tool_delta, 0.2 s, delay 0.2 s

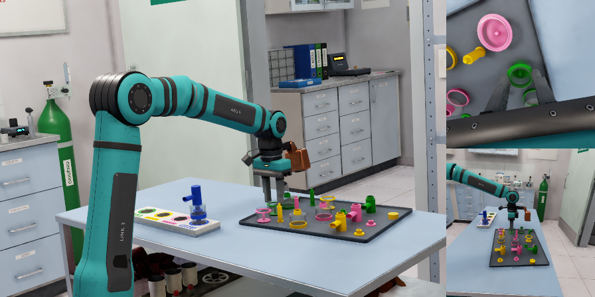R 111 479 1798, 0 100 0, -70 0 71, 38. Camera 530, -1 17 98, 100 8 0

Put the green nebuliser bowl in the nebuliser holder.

R505509483500500500496
